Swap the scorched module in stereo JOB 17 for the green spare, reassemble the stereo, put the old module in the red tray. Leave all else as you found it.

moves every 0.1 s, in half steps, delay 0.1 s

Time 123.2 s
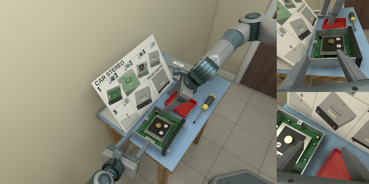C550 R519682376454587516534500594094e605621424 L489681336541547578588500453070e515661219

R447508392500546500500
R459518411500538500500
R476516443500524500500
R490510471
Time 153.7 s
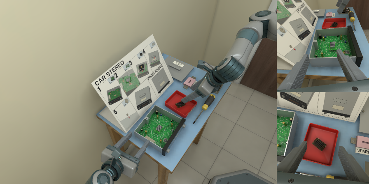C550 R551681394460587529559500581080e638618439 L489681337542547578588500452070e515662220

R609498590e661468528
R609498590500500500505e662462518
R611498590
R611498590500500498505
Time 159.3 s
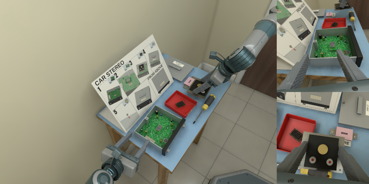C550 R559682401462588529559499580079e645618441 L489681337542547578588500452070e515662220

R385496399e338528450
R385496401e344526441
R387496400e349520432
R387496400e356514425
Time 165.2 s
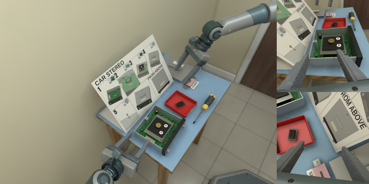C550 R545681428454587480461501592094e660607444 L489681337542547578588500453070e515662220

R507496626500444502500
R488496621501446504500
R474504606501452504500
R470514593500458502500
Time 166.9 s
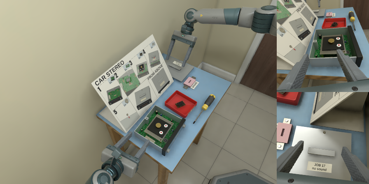C550 R541691460467586460423500564097e632616438 L489681337542547578588500452070e515662220

hold
hold
hold
R504518497500498500500
R504536499
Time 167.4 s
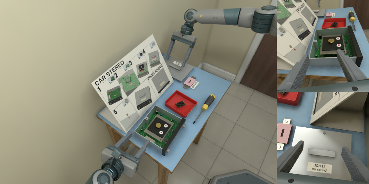C550 R541691459467586460423500564097e632616438 L489681337542547578588500452070e515662220

R504546499
R502542500
R502528498
R504514497
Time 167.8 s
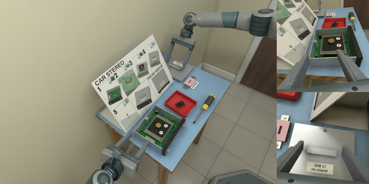C550 R541698460468586459422500563097e629620436 L489681337542547578588500452070e515662220

hold
hold
R502498498500500500460
R502498498500500500460
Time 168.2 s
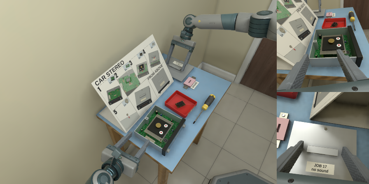C550 R541699460468586460422500563097e629620436 L489681337542547578588500452070e515662220

R502498498500500500460
R502498498500500500490
R502498498500500500490
R502498498500500500490
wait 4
R501464496
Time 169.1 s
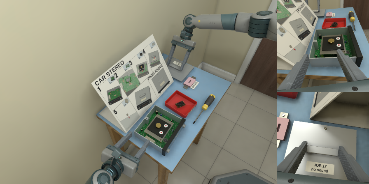C550 R541699460468586460422500563079e629620436 L489681337542547578588500452070e515662220

R501430496
R503398495
R509390493500502500500e533444520
R525412476500510500500e570452525
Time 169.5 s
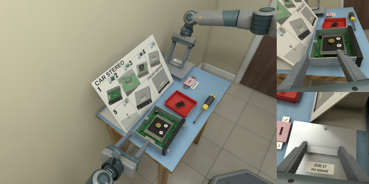C550 R541689459468586460422500563079e633614439 L489681337542547578588500452070e515662220

R545440458500520500500e607464528
R564466439500528500500e637474526
R578480423498534502500e652478520
R586488407498540502500
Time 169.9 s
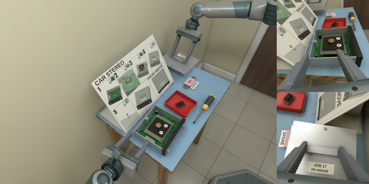C550 R548680454464586465430500571079e653608444 L489681337542547578588500452070e515662220

R580494392498548500500
R562494378498552500500
R531496371496554501500
R500496369496552501500
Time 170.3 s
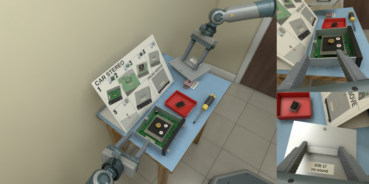C550 R560680438456586476450499587079e674605444 L489681337542547578588500452070e515662220

R466494371496552503500
R441494377498550502500
R423494381498548502500
R414496385498548502500
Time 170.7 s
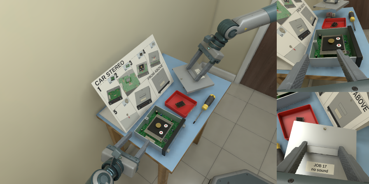C550 R555680418451586488476499597079e668606444 L489681337542547578588500452070e515662220

R410494387498548502500e357536491
R408494387498548502500e342538481
R408496387498546502500e332542469
R410496387498546502500e326544455
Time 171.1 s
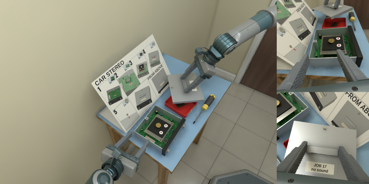C550 R541680401449586501502500600079e645612442 L489681337542547578588500452070e515662220

R410496389500546502500e320544440
R412494389500548502500e318540426
R412494389500548502500e320538412
R414496389500546502500e327532399
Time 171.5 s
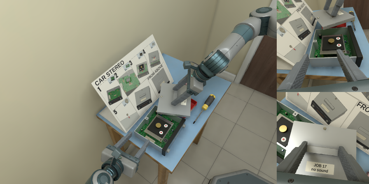C550 R527680383451586514527500596079e617619432 L489681337542547578588500452070e515662220

R414496389500546502500
R419500392500544500500
R431514409500538500500
R450530430500528502500
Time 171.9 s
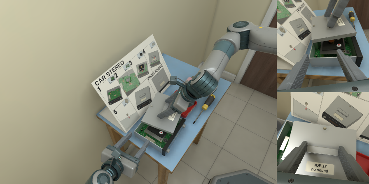C550 R513680366456586526550500587079e593623413 L489681337542547578588500452070e515662220

R470528458500518502500
hold
hold
hold
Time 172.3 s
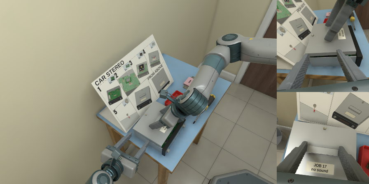C550 R508684359458586530559500581079e587627406 L489681337542547578588500452070e515662220

hold
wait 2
R504498501
R505498503
hold
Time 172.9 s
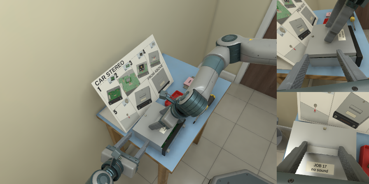C550 R508684359458586530559500581079e587627406 L489681337542547578588500452070e515662220

hold
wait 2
R502502500
R502508500502502502500
R504516499
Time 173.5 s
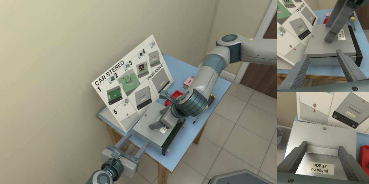C550 R508684359458586530559500581079e587627406 L489681337542547578588500452070e515662220

R504520497
R508518497
R509512495
R507510495
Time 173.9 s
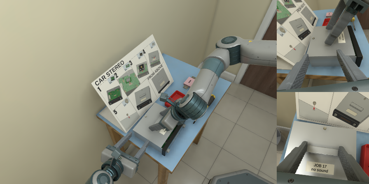C550 R508688359458585531559499580079e588629405 L489681337542547578588500452070e515662220

R506512497
R504510499
hold
hold
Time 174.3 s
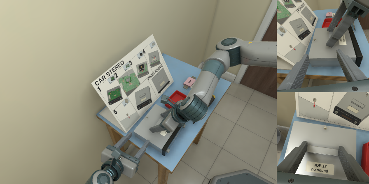C550 R509689358458585531559500580079e588631405 L489681337542547578588500452070e515662220

hold
R502502500500500498515
hold
hold
